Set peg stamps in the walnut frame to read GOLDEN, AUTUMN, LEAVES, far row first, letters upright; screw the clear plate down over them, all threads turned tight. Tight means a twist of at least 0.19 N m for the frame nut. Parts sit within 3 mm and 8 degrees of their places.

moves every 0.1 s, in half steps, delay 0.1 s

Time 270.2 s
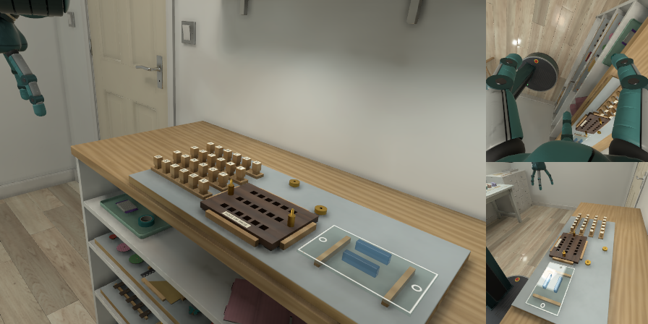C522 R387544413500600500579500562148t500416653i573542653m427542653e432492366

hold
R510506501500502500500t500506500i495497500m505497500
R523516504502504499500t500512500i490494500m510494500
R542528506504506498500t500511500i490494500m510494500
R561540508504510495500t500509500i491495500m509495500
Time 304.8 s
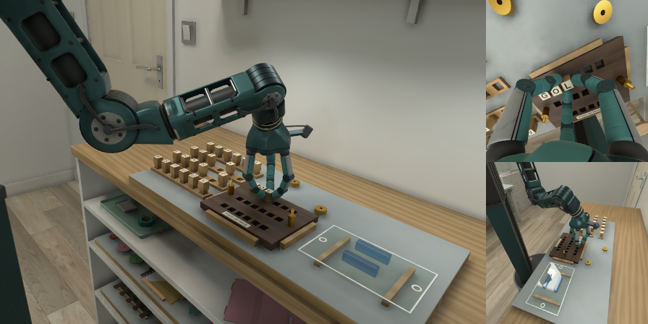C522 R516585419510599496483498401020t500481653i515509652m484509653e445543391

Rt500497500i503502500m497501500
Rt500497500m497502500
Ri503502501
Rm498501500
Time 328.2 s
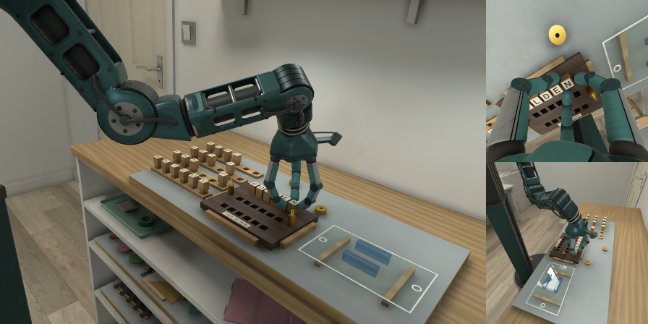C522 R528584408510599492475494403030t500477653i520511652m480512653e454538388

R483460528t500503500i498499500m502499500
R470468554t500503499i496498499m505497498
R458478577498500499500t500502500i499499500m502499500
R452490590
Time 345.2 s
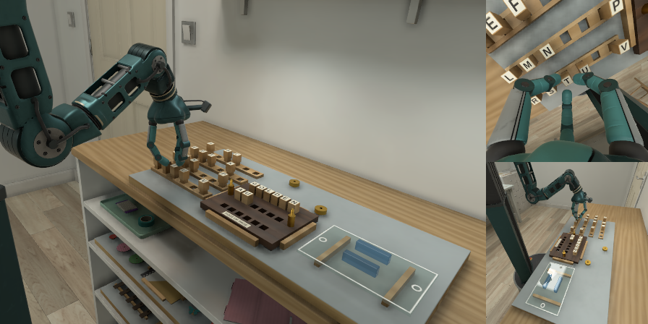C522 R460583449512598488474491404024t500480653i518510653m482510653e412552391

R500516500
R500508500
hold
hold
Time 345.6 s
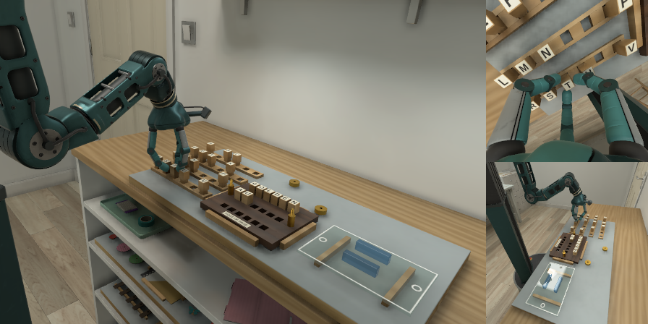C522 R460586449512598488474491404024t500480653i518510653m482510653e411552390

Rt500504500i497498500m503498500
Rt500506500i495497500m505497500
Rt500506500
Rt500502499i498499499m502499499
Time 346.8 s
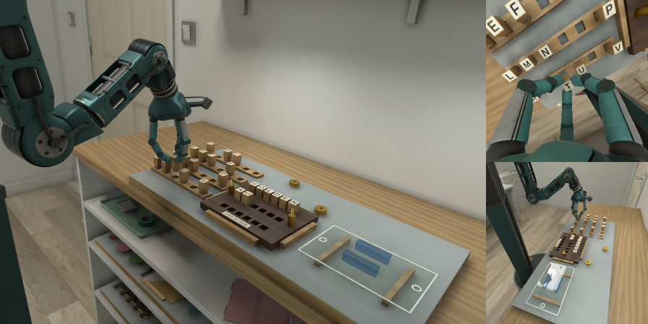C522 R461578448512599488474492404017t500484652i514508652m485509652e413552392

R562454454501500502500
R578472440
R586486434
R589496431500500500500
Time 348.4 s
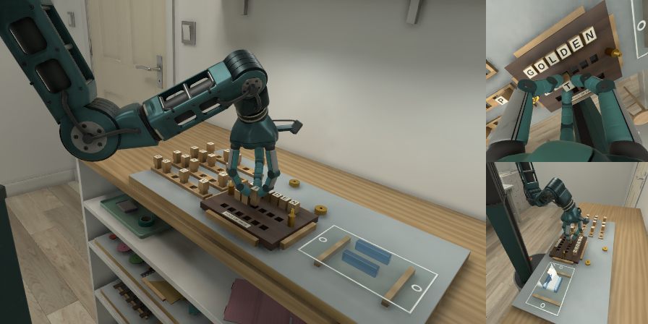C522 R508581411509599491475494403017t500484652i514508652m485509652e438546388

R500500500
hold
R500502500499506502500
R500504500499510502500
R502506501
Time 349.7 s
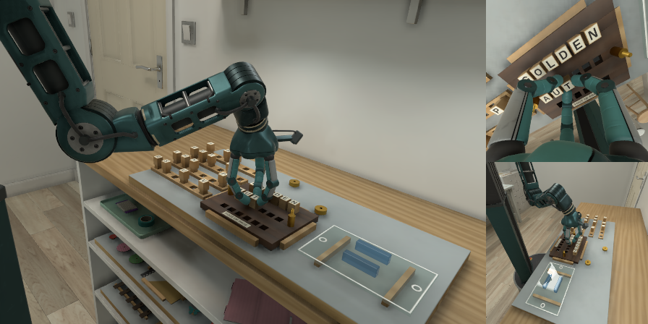C522 R508586411508599491471493404018t500484652i514508652m484509653e437547388

Rt500498500i502501500m499501500
Rt500498500i502501500m498501500
Rt500495500i504502500m496502500
hold
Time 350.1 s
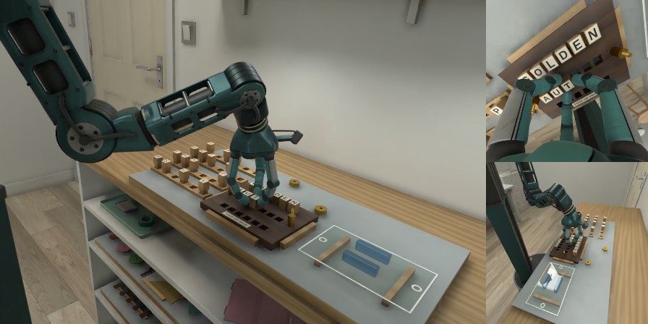C522 R508586411508599491471493404022t500481653i516509652m482510653e437547388

Rm498501500
hold
R500498500
R500486500
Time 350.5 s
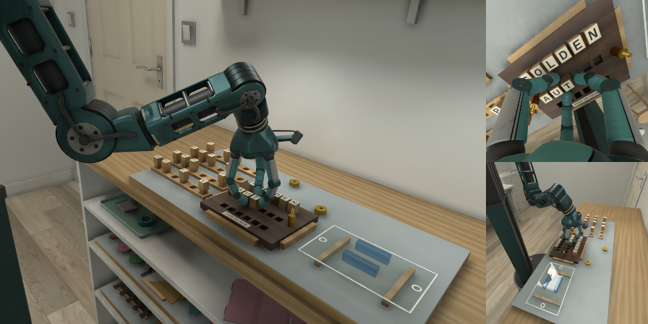C522 R508586411508599491471493404030t500477653i519511652m479512653e437547388

R497472503t500502500i498499500m503499500
R484462512t500504499i496498499m505497498
R465458525498500499500t500502500i499499500m502499500
R439468544
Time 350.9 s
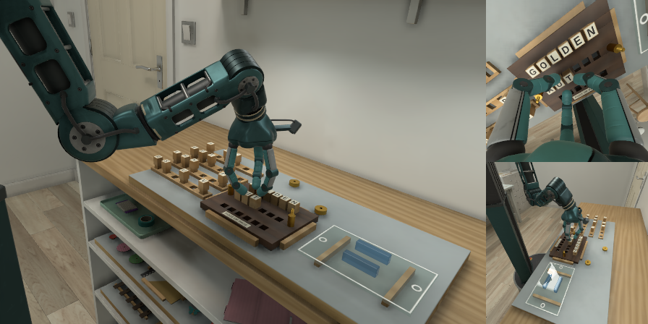C522 R506579413509599490471493404024t500479652i517510652m482510652e437547389

R418482559498498499500
R409492567499498498500
R407498566499498498500
R407502566498498499500
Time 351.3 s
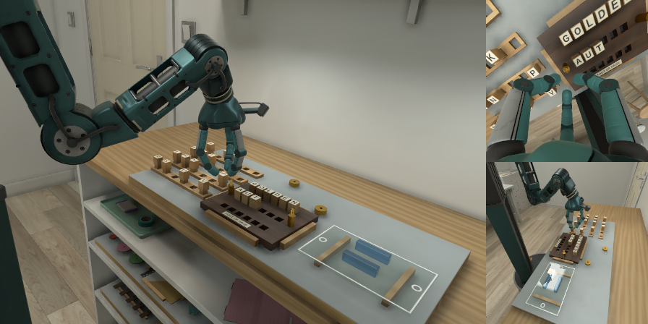C522 R489576425511599489472492404025t500479653i518510652m482510653e428550391

R410504565498498499500
R417510561
R428518554500498500500
R452524536500498500500
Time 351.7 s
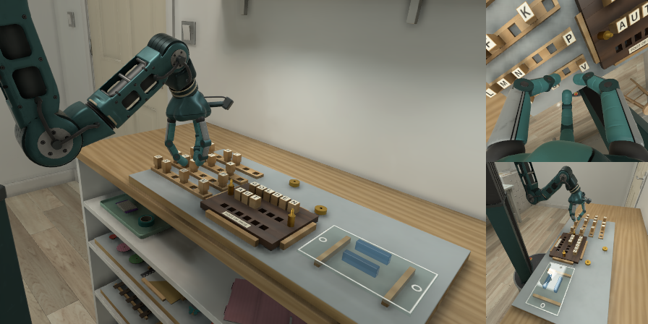C522 R471577439512599488473491404025t500479653i518510652m482511653e417552392

R478526517500498500500
R495518503
hold
hold
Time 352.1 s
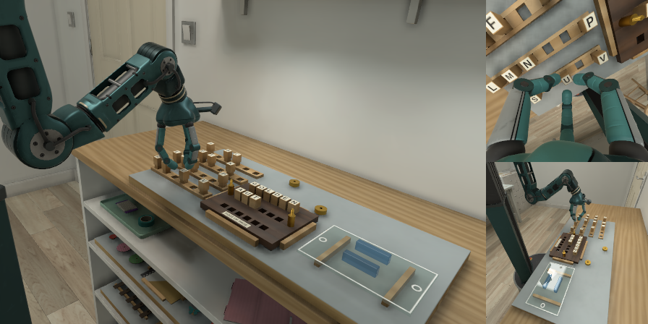C522 R466581442512598488474491404025t500479653i518510652m482511653e413552390

hold
R499510502501500498500
R499522502
R499524502
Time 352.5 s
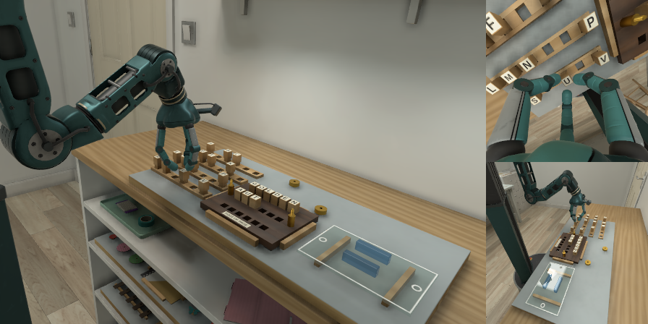C522 R466583442513598488474491404025t500479653i518510652m482511653e413552390

R500516500
R500508500
hold
hold
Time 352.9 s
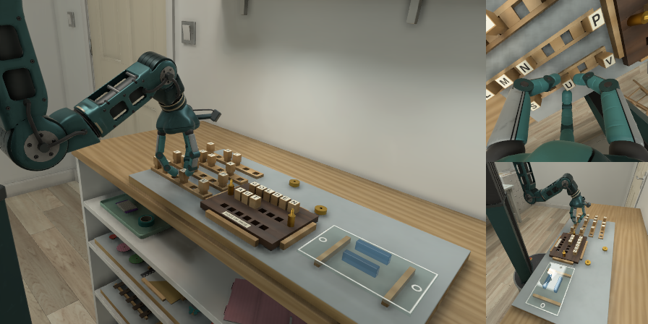C522 R466586442513598488474492404025t500479653i518510652m482511653e412552389

Rt500503500i498499500m503498500
Rt500505500i496498500m505497500
Rt500505500
Rt500501499i499499500m501499499
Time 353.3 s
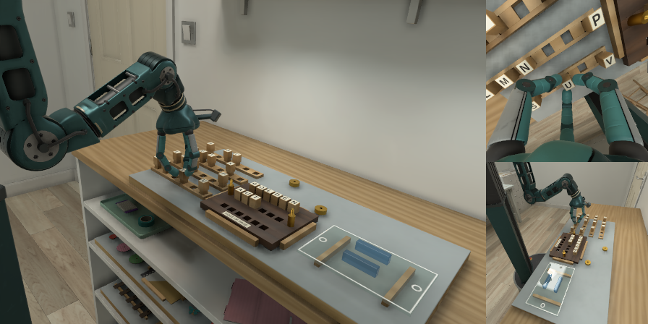C522 R466586442513598488474492404020t500482653i516509652m484509653e412552389

Rt500503498i496498498m505497497
Rt500507497i492495496m509495495
R500498500t500509496i489494494m512493494
R500488500
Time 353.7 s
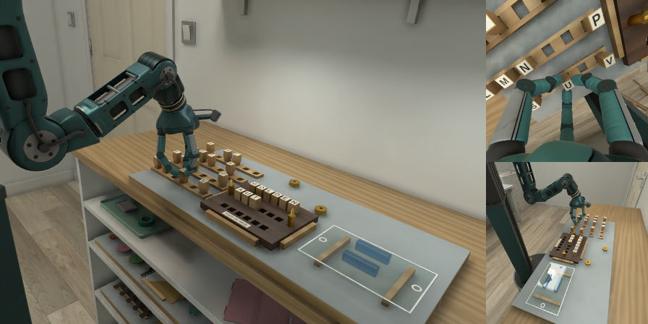C522 R466586442513598488474492404018t500483652i515509652m485509652e412552389

R502472499
R507452496t500506497i494497497m508496496
R515440490
R535442475501500502500
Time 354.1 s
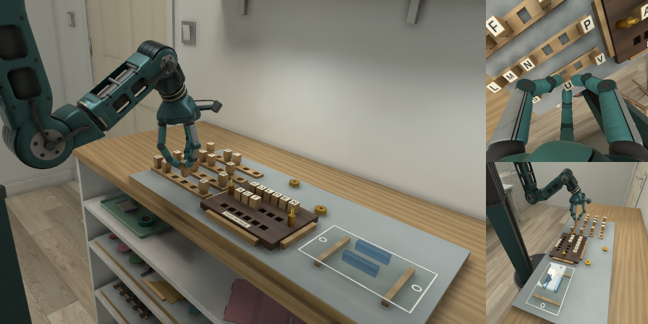C522 R467578442513598488474492404018t500483652i515509652m485509652e413552390

R557452456
R575470443
R583486437499500502500
R586496434
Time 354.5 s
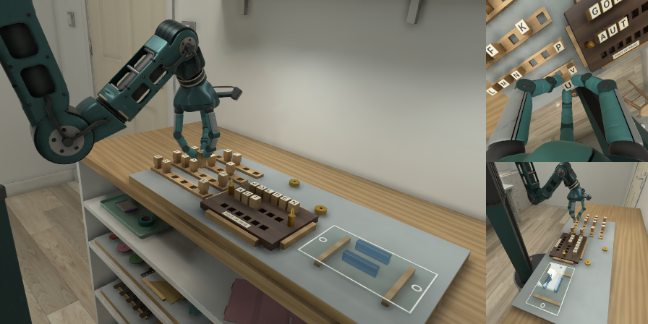C522 R480570432512599489474492404018t500483652i515509652m485509652e422551393

R586498434501500502500
R586498434
R586500436
R583508439500500500500
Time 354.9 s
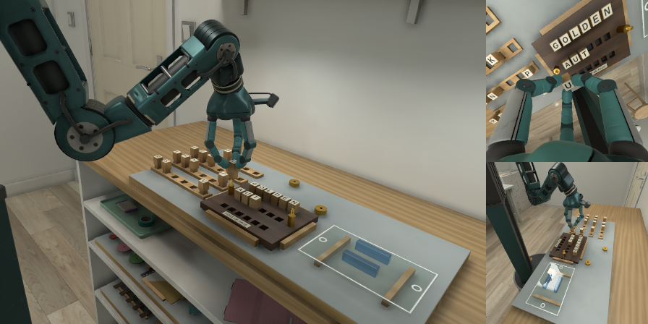C522 R498569418510599490475493404018t500483652i515509652m485509652e434548392

R573518444502500501500i493496497m509494496
R549532460t500508497i492495496m510494495
R527544481i491494495m511493494
R508542494m511493494
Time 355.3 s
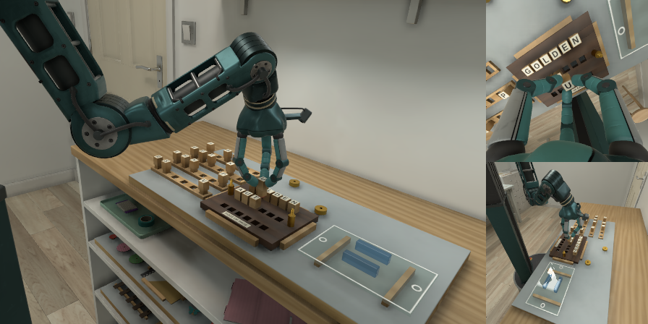C522 R512575408509599491475494403018t500483652i515509652m485509652e443544388

R500532500m511493494
R498518501t500507497i493496497m509494496
Rt500506498i495497498m507495497
R500500500t500506497m507495496
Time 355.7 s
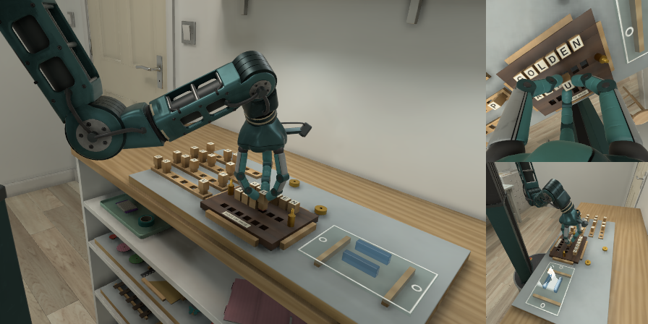C522 R512581408509599491475494404018t500483652i515509651m485509652e441545387

Ri494496497m507495496
Ri494496497m507495496
R500500500502496501500
R500502500504492501500
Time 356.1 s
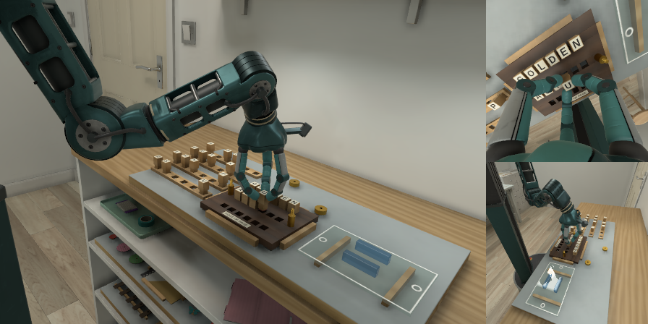C522 R512581408510599491475494403018t500483652i515509652m485509652e441545387

R501506498
R501508498
R500514500
R498516499
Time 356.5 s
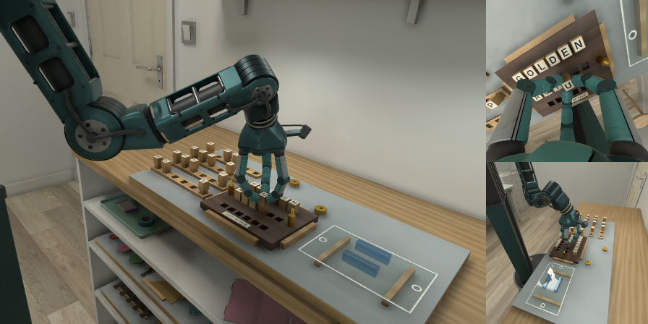C522 R512582407509599493478495403018t500483652i515509652m485509652e441545387

R498516499
R500514500t500504498i496497498m505496497
R500510500t500502499i499499499m502499499
Rt500499500i501500500m499500500
